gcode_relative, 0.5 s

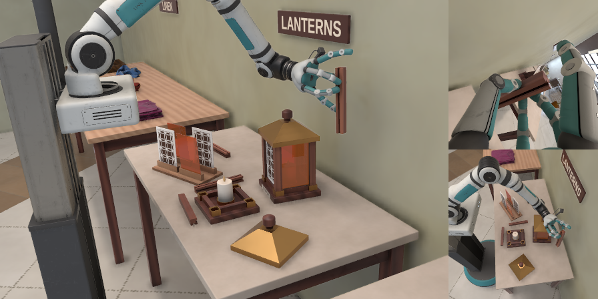R 737 -102 422, 54 -82 -15, -83 -55 1, 19, tips 0 -19 145, 89 -29 145, 11 13 145, -11 13 145, -89 -29 145. Base. Camera 152 -1265 730, 19 91 -36, 97 -23 -7

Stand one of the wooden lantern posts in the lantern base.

G91 G1 X0.0 Y0.0 Z0.0 A0.0 B0.0 C0.0 S4.0
M100 (base) -57.3 89.8 -5.0
